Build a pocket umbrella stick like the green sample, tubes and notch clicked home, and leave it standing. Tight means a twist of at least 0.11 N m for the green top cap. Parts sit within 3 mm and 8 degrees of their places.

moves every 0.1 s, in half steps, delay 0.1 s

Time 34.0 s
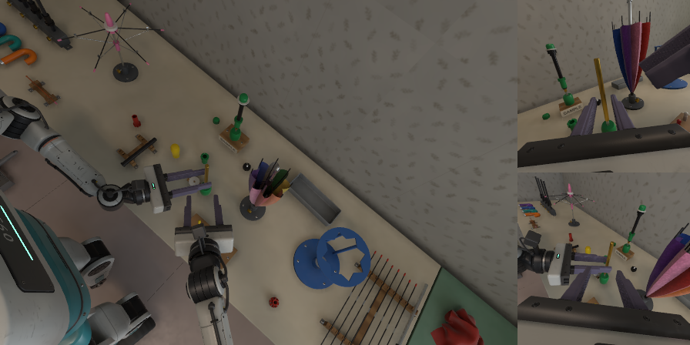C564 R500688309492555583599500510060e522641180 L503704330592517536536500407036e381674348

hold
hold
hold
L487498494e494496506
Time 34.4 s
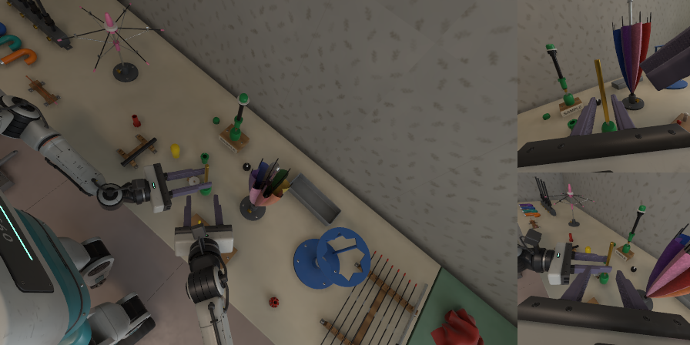C564 R500688309492555583599500510060e522641180 L503704330592518536536500407036e381674349

L471496488e483496507
L458494484e472498504
L453494483498500501500e468498502
L461496488496498508500e476496504
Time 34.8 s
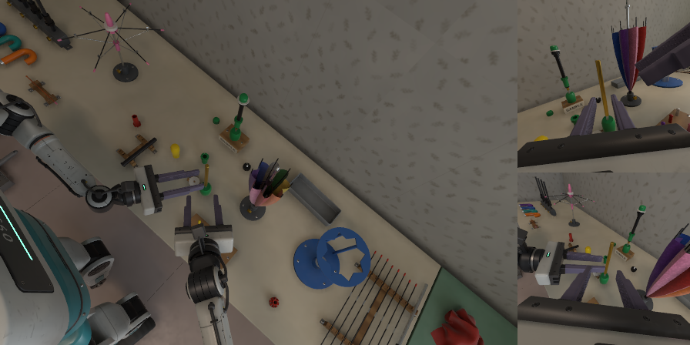C564 R500688309492555583599500510060e522641180 L496703328592518535536500407036e378673350

L468502495489494517495e487496506
L461510507481486529500e496492508
L449520517475482543500e502488513
L441528527471478550500e508484516
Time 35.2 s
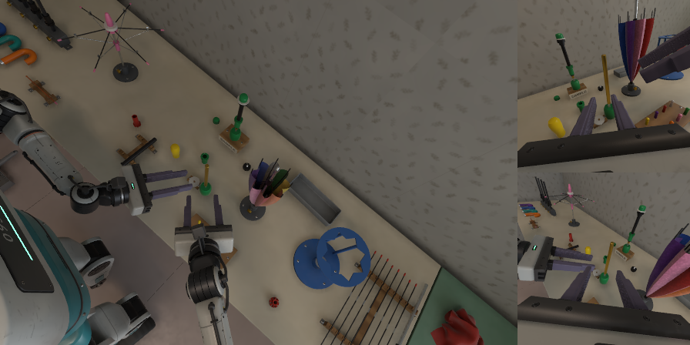C564 R500688309492555583599500510060e522641180 L485705328582543539545497411031e374671352

L435534536467474555500e517484518
L429534542465470556500e520480520
L425532543464470558500
L423530546461472557500
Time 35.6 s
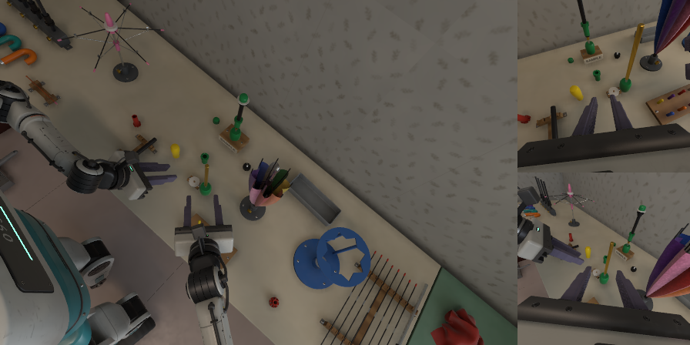C564 R500688309492555583599500510060e522641180 L472711335553576538561497421031e377668355

L419528551458474556500
L415524556454478554500
L417518560451482549500
L429512552454488540500
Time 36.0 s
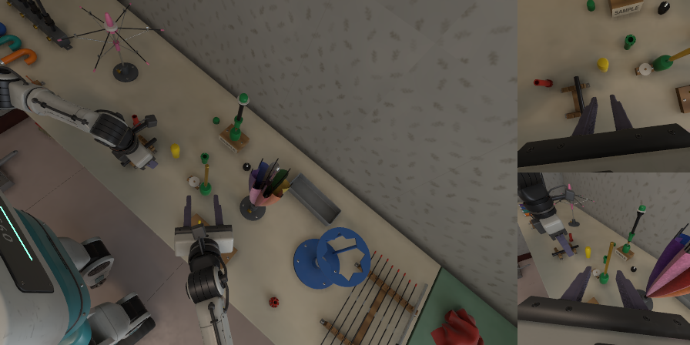C564 R500688309492555583599500510060e522641180 L452717349506599509575501434031e375660362

L444506542462492530500
L462502530474496519500
L478498517486498512500
L490500507493498507500
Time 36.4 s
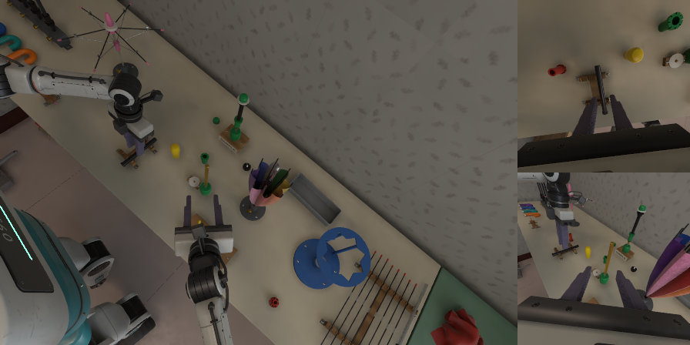C564 R500688309492555583599500510060e522641180 L443717356490599488578500437031e374657364

L497500502
hold
hold
hold
L500514500
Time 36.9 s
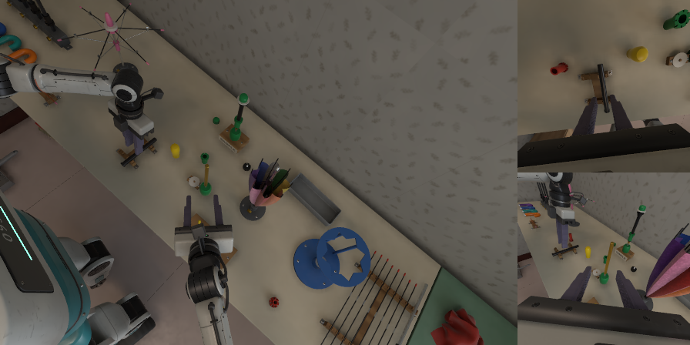C564 R500688309492555583599500510060e522641180 L442717356489598486578500437031e375656364

L501528497500502500500
L498536494
L500538493
L499532496
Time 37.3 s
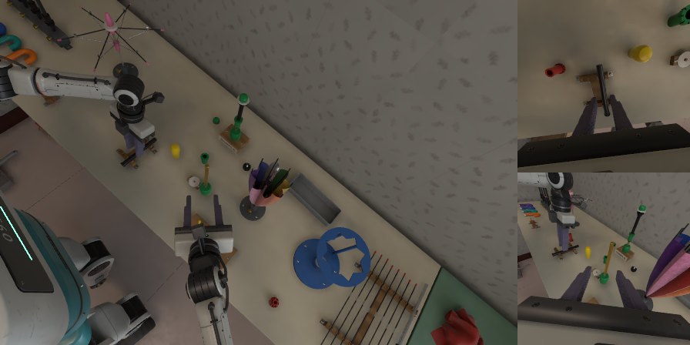C564 R500688309492555583599500510060e522641180 L442722356489598486577500437031e375658363

L499524498
L499512498
hold
L500500500
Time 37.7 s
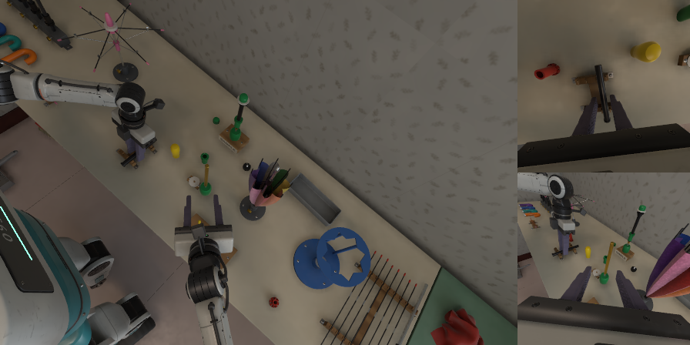C564 R500688309492555583599500510060e522641180 L442728355489598486577500437031e374660362

L500500500500500500469
hold
L500500500
hold
hold
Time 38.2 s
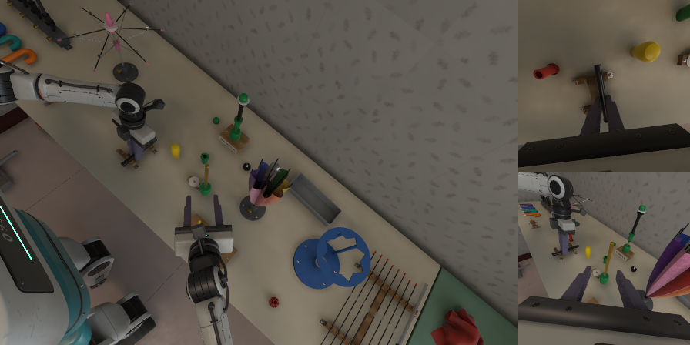C564 R500688309492555583599500510060e522641180 L442728355489598486577500437013e374660362

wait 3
L500488500
L500474500502500499500
L501466502502500496500
L503464501503502493500e489482512
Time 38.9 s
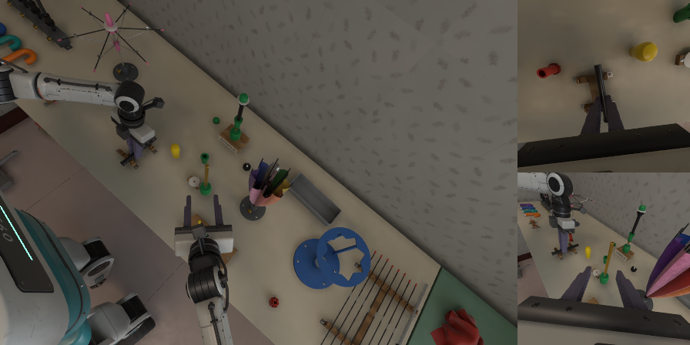C564 R500688309492555583599500510060e522641180 L442725355489599487577500437013e374659362

L514456496509504484500
L528446491517504475500
L547432483524504467500
L566422473530506461500
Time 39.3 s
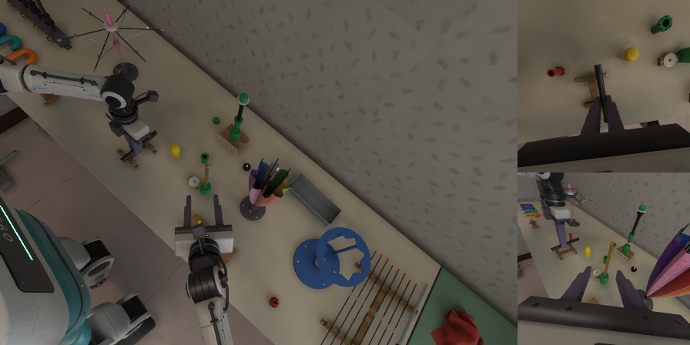C564 R500688309492555583599500510060e522641180 L447713354504600497575495434013e370655365

L579418464537508459500
L586416460539510457500
L588414459541512454500
L591412459542514451500
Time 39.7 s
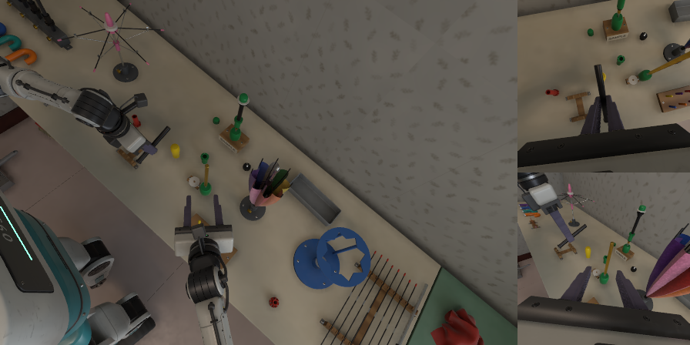C564 R500688309492555583599500510060e522641180 L462697347532593520570492429013e375656364

R500500500 L589408460543516450500
L589404460543518450500
L591402464541518449500e547502491
L590404469537520451500e536494496
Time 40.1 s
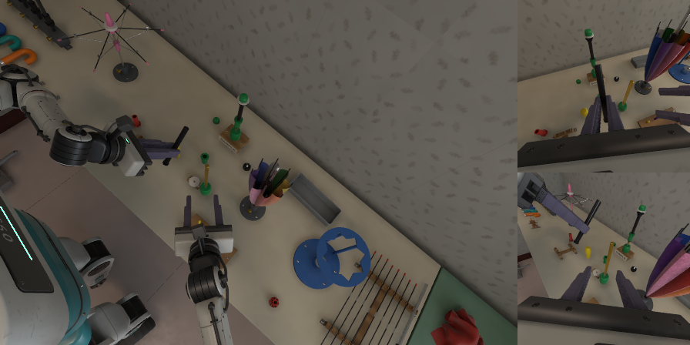C564 R500688309492555583599500510060e522641180 L481677338565564541557493418013e388660361

L582420475531522456500e514496500
L568440479525522462500e501498502
L546470486519518471500e486500504
L527496494516514480500
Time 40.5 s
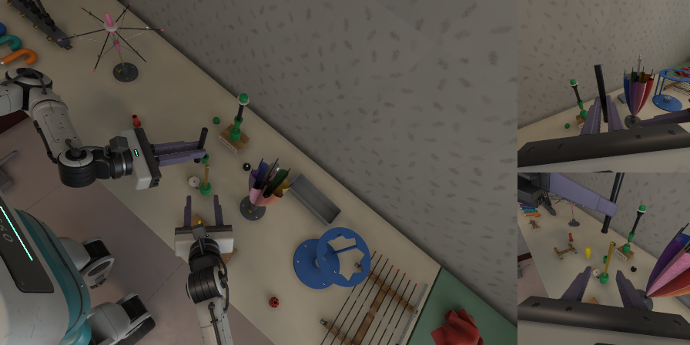C564 R500688309492555583599500510060e522641180 L499659331587528540542497410013e393659360

L511516498509510489500
L502526499
L499526503
L501522502
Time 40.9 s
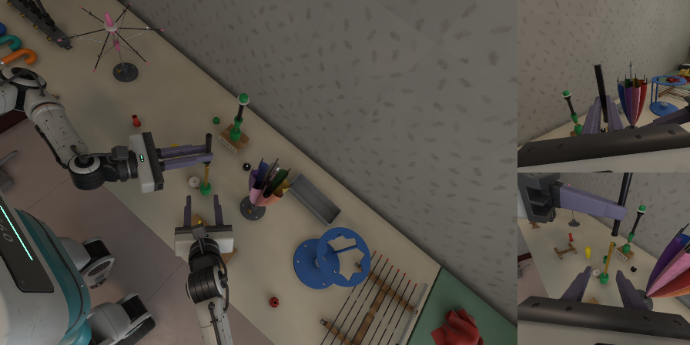C564 R500688309492555583599500510060e522641180 L503661330592517535535500406013e389661360

L500514500
L500506500
hold
hold
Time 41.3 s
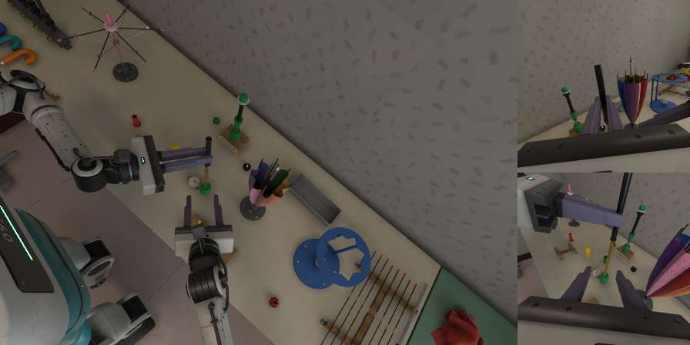C564 R500688309492555583599500510060e522641180 L503664330592517535535500407013e388662359

hold
L499506498
L499514498
L497516499
L500514500
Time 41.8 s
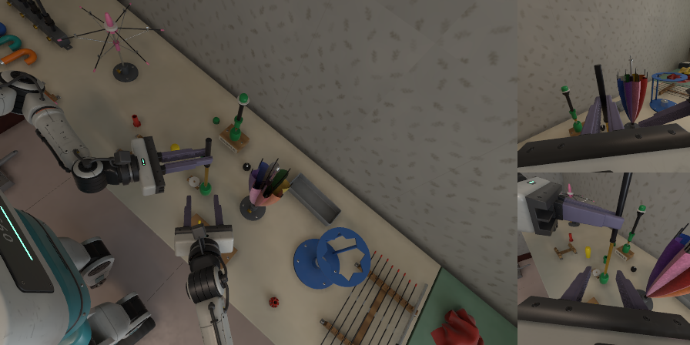C564 R500688309492555583599500510060e522641180 L503666330592517535536500407013e387662359

L500510500
L500504500
hold
hold
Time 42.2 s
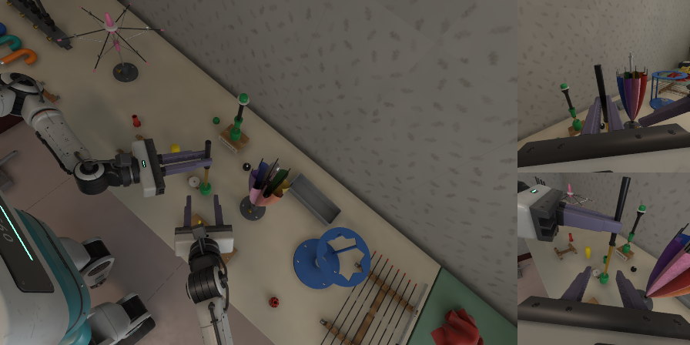C564 R500688309492555583599500510060e522641180 L503668330592517535535500407013e386663358

L500510500
L500526500e496502498
L500546500
L500562500
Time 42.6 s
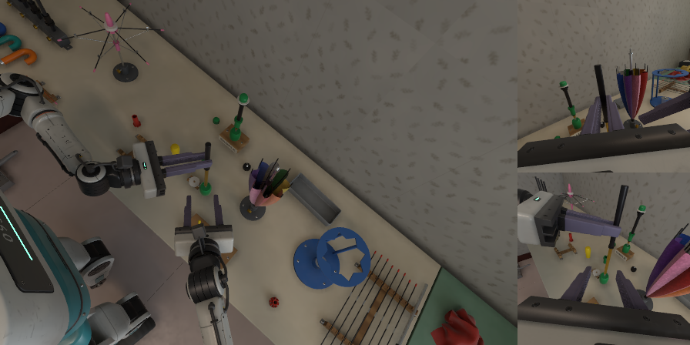C564 R500688309492555583599500510060e522641180 L503674330592517535536500407013e385664358

L500572500
L499574498e490518485
L499574498e493516486
L500570500e494518484
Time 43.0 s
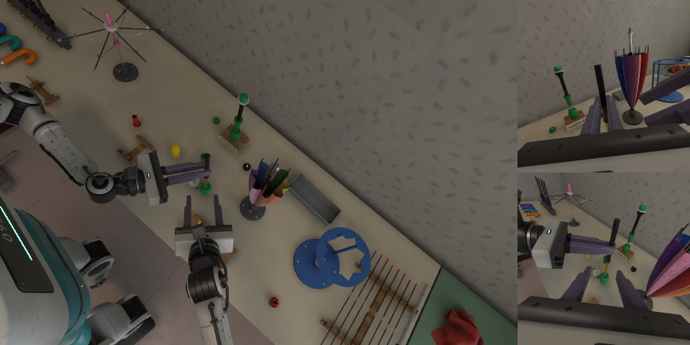C564 R500688309492555583599500510060e522641180 L503687330592517535536500407013e383668355

L498560501e497516485
L500548500499500503500
L500540500498500504500
L498532501498500504500
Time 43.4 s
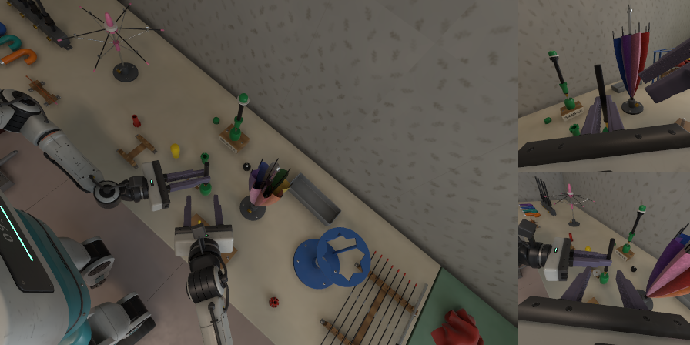C564 R500688309492555583599500510060e522641180 L503700330592518535536500407013e382671351

L497532499497500507500
L497540499
L498540501497500509500
hold
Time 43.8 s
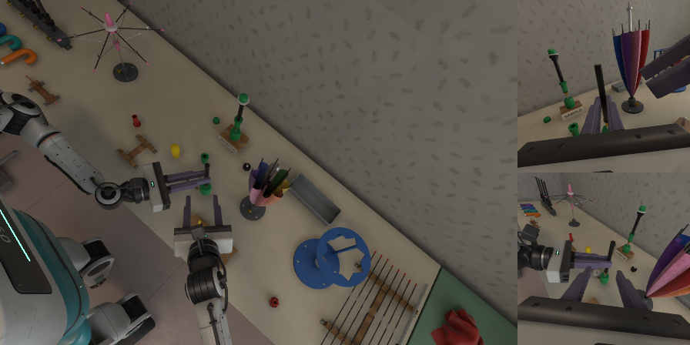C564 R499688308492555583599500510060e522641180 L503701330592516535536500407013e382672350

L496532501497500509500
L496524501497500507523
L497516499497500507500
L498510501499500506500
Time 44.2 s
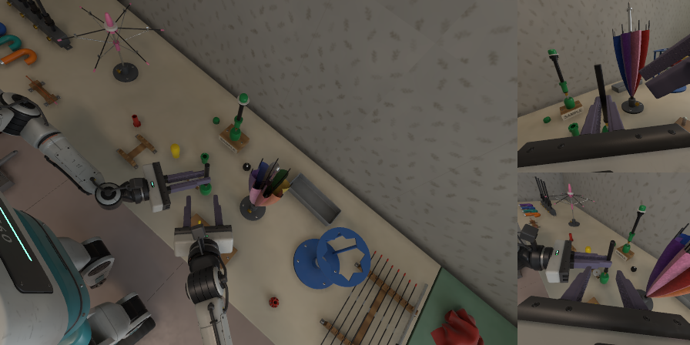C564 R500688309492555583599500510060e522641180 L503701330592516535536500407013e382673350

L498500501
hold
L500498500
hold
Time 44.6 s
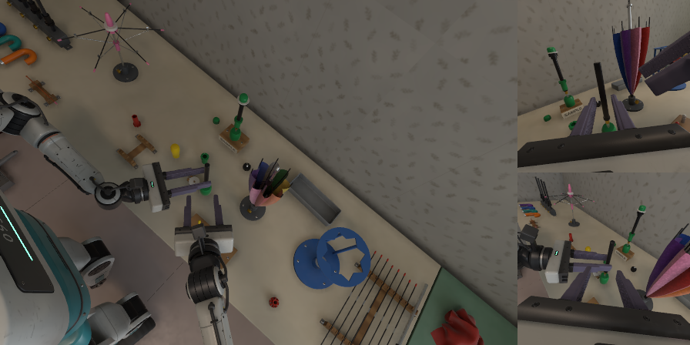C564 R500688309492555583599500510060e522641180 L502702330592518535536501407036e382673350

hold
hold
L488498496e493494504
L475496490e484494506
L461494485e474498505
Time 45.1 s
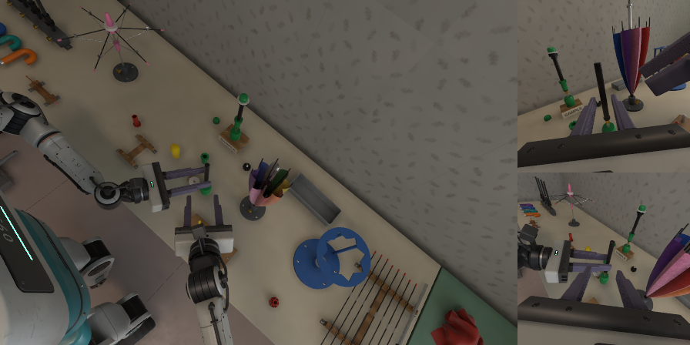C564 R500688309492555583599500510060e522641180 L501701330592518535536500407036e381672351

L453492483e469500504
L458496487499498506500
L468502495499498513514
L477512515495496525500
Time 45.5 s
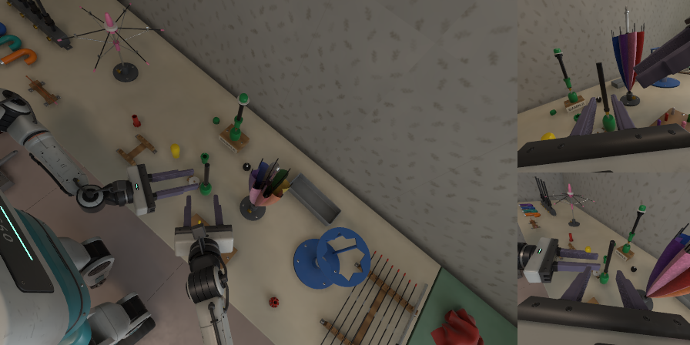C564 R500688309492555583599500510060e522641180 L492700327591520536536501407036e376671352

L483522535491496537500
L494530549488496544500
L504534557487496545500e531454539
L511538567485498543500e535446542
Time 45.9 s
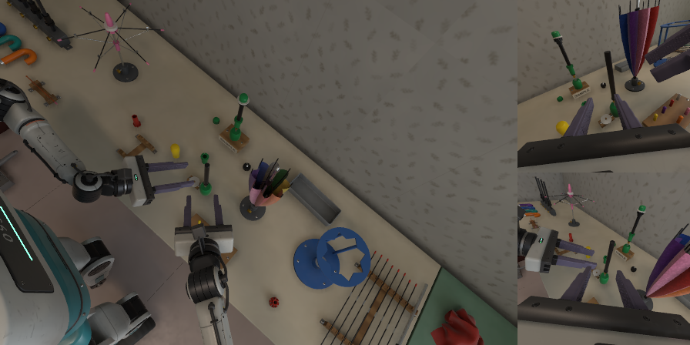C564 R500688309492555583599500510060e522641180 L489704333582544536538505408050e376666357

L517540573483502540500
L520538571480504532500
L520536563481502522500
L514526546486500514500
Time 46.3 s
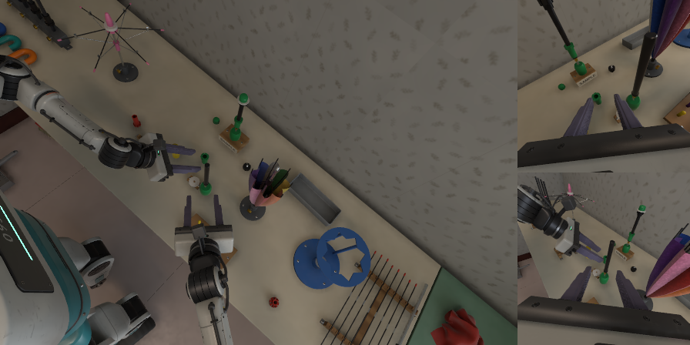C564 R500688309492555583599500510060e522641180 L492713349566570529536504407050e382655365

L506516527491500508500
L501508512496500505500
L501502504
hold
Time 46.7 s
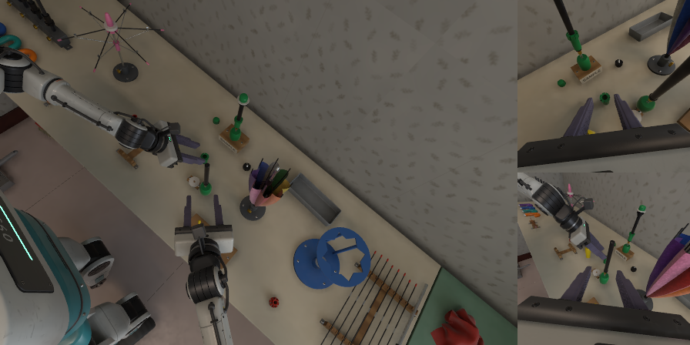C564 R500688309492555583599500510060e522641180 L494717356560576523535500406050e384652367

hold
hold
L506510501
L514520503
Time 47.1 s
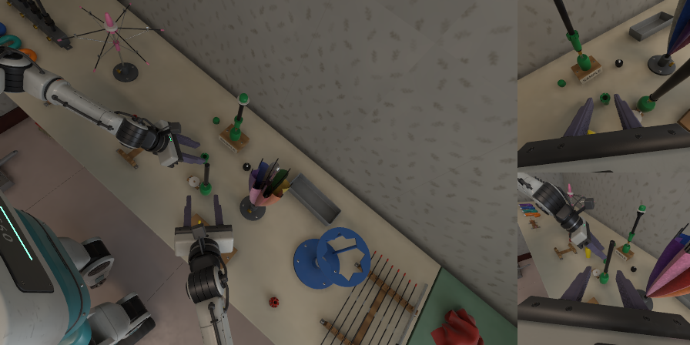C564 R500688309492555583599500510060e522641180 L495717356560576523535500407050e385652367

L519526504
L521528506500498500500
L518524505
L512516504500500500500
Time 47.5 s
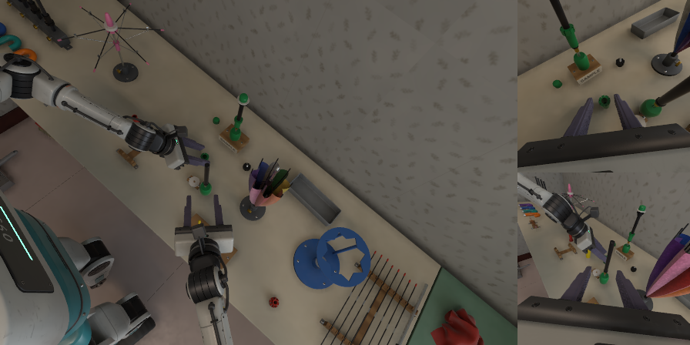C564 R500688309492555583599500510060e522641180 L499723357560577523536500407050e389655364

L506508501
hold
L500500500
L500500500500500500474
hold
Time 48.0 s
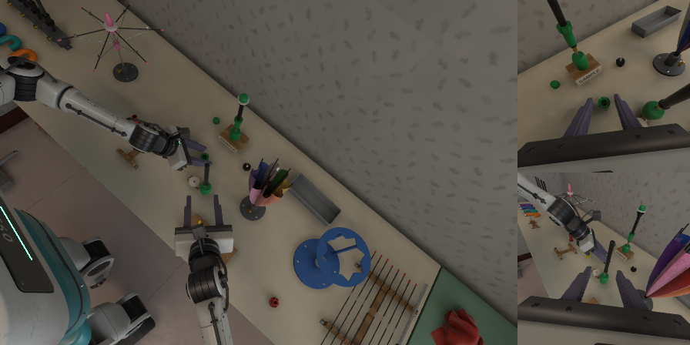C564 R500688309492555583599500510060e522641180 L500724357560577523536500407050e390655364

L501500502
hold
L500500500
hold
hold
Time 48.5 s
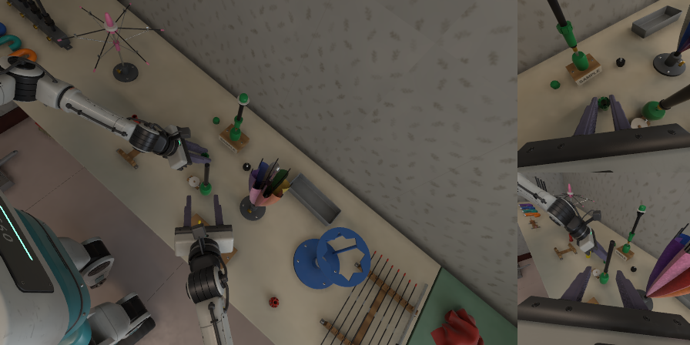C564 R500688309492555583599500510060e522641180 L500724358560577523536500407027e390655364

hold
L500488500
L500474500e502482511
L500460500
L501448497501502502500
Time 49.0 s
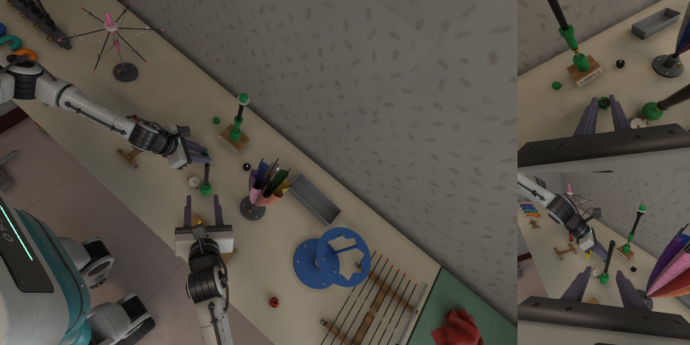C564 R500688309492555583599500510060e522641180 L500721358560577523536500407027e390653365

L502430492501506502500
L502412482502510503500
L503400472504512502500
L505394463504512502500e518452517
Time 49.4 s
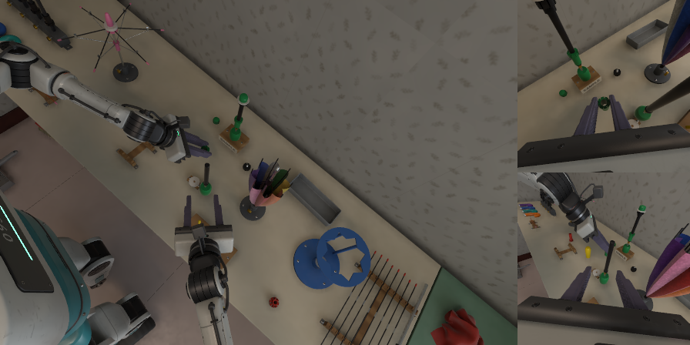C564 R500688309492555583599500510060e522641180 L500703355560577521531502405027e390645369

L505392456501516502500e520448516
L506392451501520502500e520448513
L505396446500522500500
L506402441497526499500
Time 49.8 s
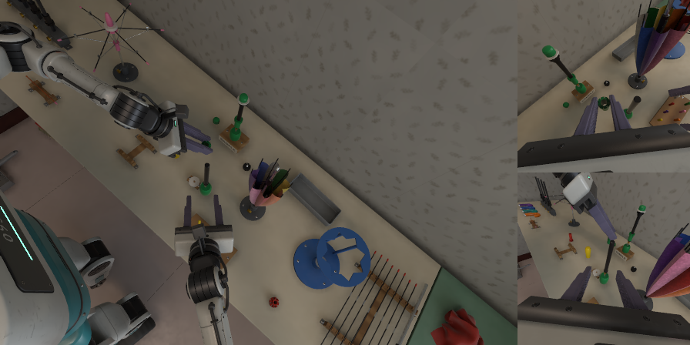C564 R500688309492555583599500510060e522641180 L501679345562577515518504402027e395634372

L506418441497526499500
L506438443497522499500
L506470458494518499500
L504498473494514499500
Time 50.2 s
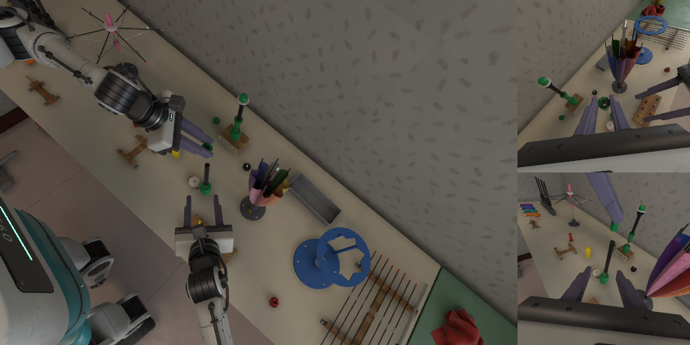C564 R500688309492555583599500510060e522641180 L502664333564577503502503400027e398628372

L501520487496508498500
L501528497
L500526500
L498522501
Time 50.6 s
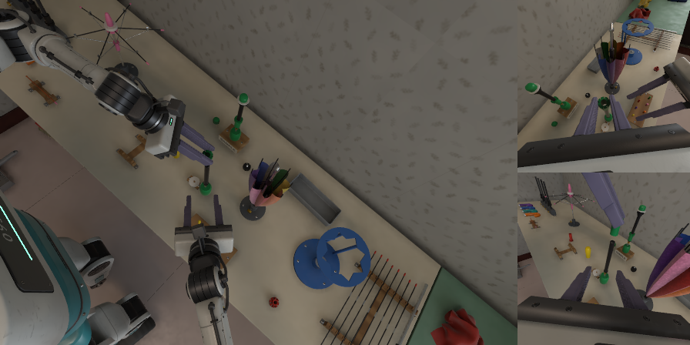C564 R500688309492555583599500510060e522641180 L503666330564576497495500400027e398631372

L500512500
L500504500
hold
hold
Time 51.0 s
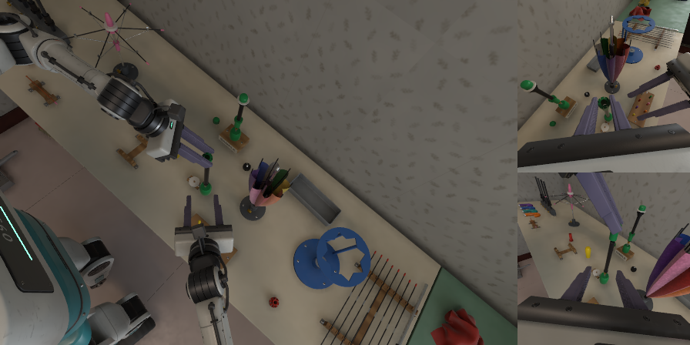C564 R500688309492555583599500510060e522641180 L503669330564576497495500400027e397632372

hold
L503506501
L503510501
L502514499
L500514500
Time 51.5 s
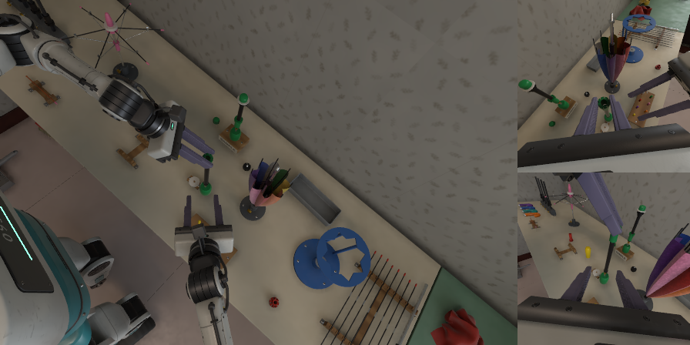C564 R500688309492555583599500510060e522641180 L503671330564576497495500400027e397633372

L500512500
L500510500
L500506500
hold
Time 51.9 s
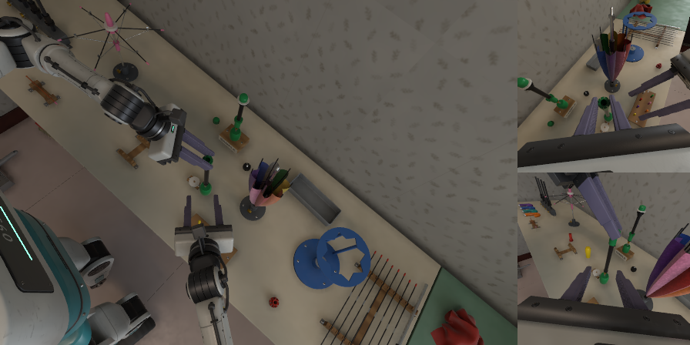C564 R500688309492555583599500510060e522641180 L503674330564576497495500400027e397634371

hold
L500512500
L500526500
L500546500e493514497
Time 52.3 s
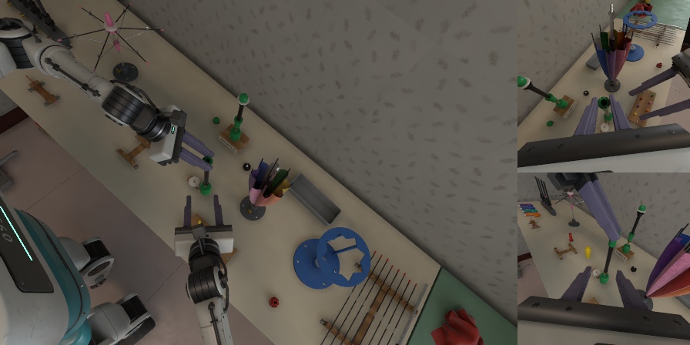C564 R500688309492555583599500510060e522641180 L503676330564577497495500400027e396636371

L500560500
L500566500
L498568501
L500568500
